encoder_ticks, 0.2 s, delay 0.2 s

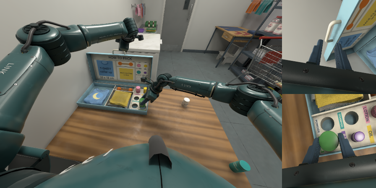R joints 78 17 -96 76 -80 52 -37, 508 56 93, 0 52 -85, 100 -2 -1, 41. L joints 103 17 -103 58 -128 77 -32, 727 228 343, 66 48 -58, -67 1 -74, 28. Torso joints 422. Base. Head 8 45. Camera 110 11 553, 70 10 -71, 14 -99 0
2938,2236,956,2910,1138,2635,1632,41,3225,2242,872,2703,595,2930,1688,28,422,0,0,2048,2139,2560

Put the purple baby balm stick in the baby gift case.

2937,2238,955,2913,1136,2633,1634,37,3225,2242,872,2704,595,2929,1689,28,422,0,0,2048,2141,2559
